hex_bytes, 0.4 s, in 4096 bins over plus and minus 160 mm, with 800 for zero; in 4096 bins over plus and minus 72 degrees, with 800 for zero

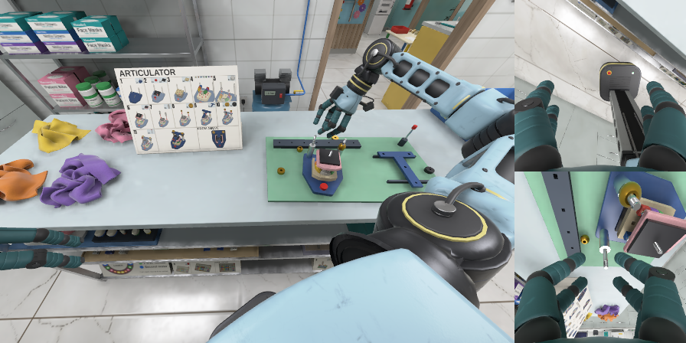R 217 362 495, -41 91 -3, 5 -1 -100, 35, tips 19 -26 131, 19 26 131, -19 25 131, -19 -26 131. L -345 299 53, 0 100 0, 84 0 55, 112, tips 19 66 131, 19 -66 131, -19 -66 131, -19 66 131. Base. Head -33 50. Camera 513, 0 76 65, 100 0 0

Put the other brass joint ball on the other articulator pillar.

73C7828866367E541CB01800800800800800800800800800800800800800800800800800800000800800800800800800800800800800800800800800800800800
